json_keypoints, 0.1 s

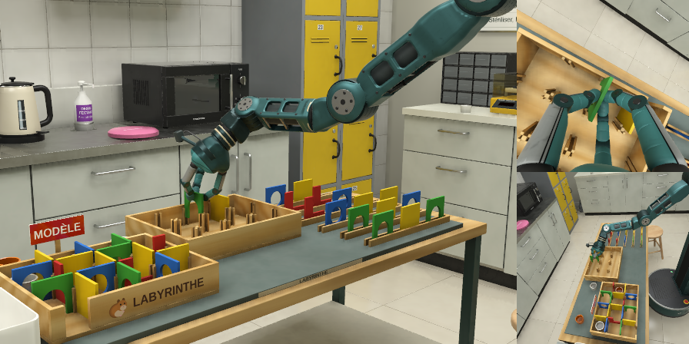R 728 45 103, 47 -5 -88, -24 -97 -7, 2, tips 0 -13 152, 7 4 151, -7 4 150. Base. Camera -269 1265 486, 54 -81 -20, -83 -56 0
{"arm": {"points": [671.8, 52.0, 209.2, 730.4, 56.4, 103.9, 724.9, 34.6, 102.4], "thumb": [0.0, -12.8, 152.4], "index": [6.6, 3.8, 151.1], "middle": [-7.1, 4.1, 149.6]}, "base": [0.0, 0.0, 0.000]}

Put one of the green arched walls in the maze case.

{"arm": {"points": [671.7, 52.0, 194.8, 730.1, 55.1, 89.5, 725.2, 35.8, 88.1], "thumb": [0.0, 8.1, 140.4], "index": [-0.3, -10.1, 144.0], "middle": [-3.0, -8.9, 144.4]}, "base": [-0.2, 0.0, 0.000]}
